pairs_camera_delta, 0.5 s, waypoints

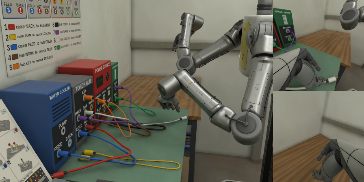R 263 -286 1831, -41 90 13, -21 -23 95, 18, tips 15 27 134, 16 75 136, 7 47 80, -11 43 71. L 191 87 1317, 52 68 52, 54 21 -81, 10, tips 16 -33 134, 16 -70 136, 7 -47 80, -11 -43 71. Base. Camera 507, 0 -96 -27

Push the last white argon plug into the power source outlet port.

R: position x=+0 y=+0 z=+0 thumb thumb_x=+0 thumb_y=+0 thumb_z=+0 index index_x=+0 index_y=+0 index_z=+0 middle middle_x=+0 middle_y=+0 middle_z=+0 ring ring_x=+0 ring_y=+0 ring_z=+0 | L: position x=+23 y=+16 z=+19 rotation rx=-0.5 ry=-0.5 rz=-0.1 grip=-1 thumb thumb_x=+0 thumb_y=+0 thumb_z=+0 index index_x=+0 index_y=+0 index_z=+0 middle middle_x=+0 middle_y=+0 middle_z=+0 ring ring_x=+0 ring_y=+0 ring_z=+0 | base forward=+0 left=+0 turn_left=+0.0
